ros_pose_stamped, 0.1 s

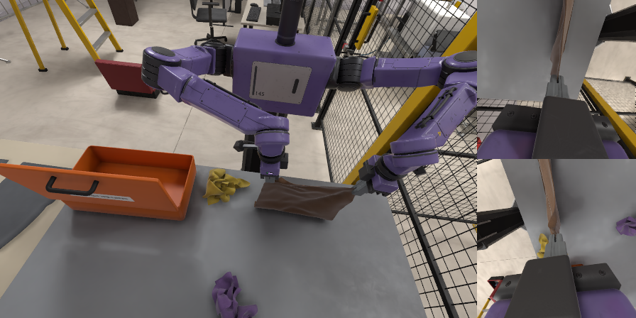R 455 7 1098, -8 13 -99, 100 0 -8, 2. L 455 273 1098, -9 -10 -99, -100 1 9, 2. Base. Camera 842 -62 1657, -62 -5 -78, -14 99 4
right_pose: {position: {x: 0.4549, y: 0.0068, z: 1.0984}, orientation: {x: -0.707, y: -0.703, z: -0.018, w: 0.077}}
right_gripper: {position: 0.0019}
left_pose: {position: {x: 0.4548, y: 0.2732, z: 1.0983}, orientation: {x: 0.703, y: -0.708, z: 0.006, w: 0.068}}
left_gripper: {position: 0.0019}
base: {forward: 0.0000, left: 0.0000, turn_left: 0.000}

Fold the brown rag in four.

right_pose: {position: {x: 0.4784, y: 0.0068, z: 1.0766}, orientation: {x: -0.707, y: -0.703, z: -0.021, w: 0.075}}
right_gripper: {position: 0.0000}
left_pose: {position: {x: 0.4785, y: 0.2728, z: 1.0764}, orientation: {x: 0.703, y: -0.708, z: 0.009, w: 0.066}}
left_gripper: {position: 0.0004}
